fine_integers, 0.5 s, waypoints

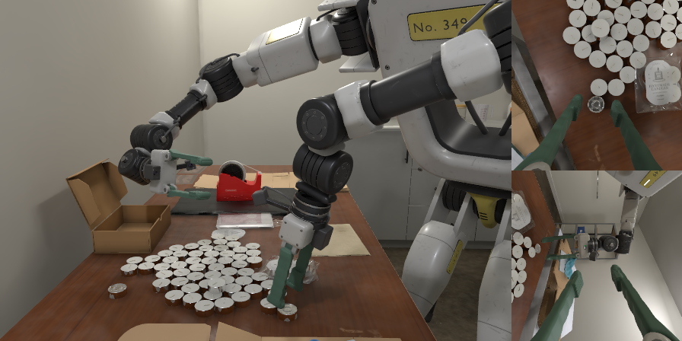R 524 -340 232, -10 99 5, -16 -7 99, 54. L 491 -124 55, 7 -25 -96, -97 -25 0, 54. Camera 972 341 439, -64 -73 -23, -75 66 -1
52355,-33976,23201,-2785,21129,22400,5372,49083,-12411,5500,23429,-18147,3143,5358

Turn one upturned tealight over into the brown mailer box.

53369,-32585,21534,-1847,22574,22719,5372,49078,-12424,5500,23409,-18172,3151,5358
